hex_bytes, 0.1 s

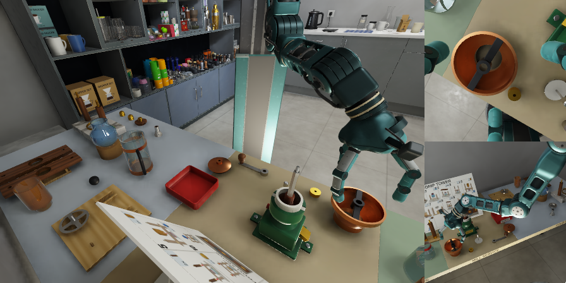R 298 319 287, 5 97 -23, -81 18 55, 106, tips 0 -61 153, 53 30 153, -53 31 152. Base. Camera 447, -2 56 83, 100 3 0

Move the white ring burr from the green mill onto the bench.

87D83A77288D8AA7F959A8008308007E77F28008177ED800800800800
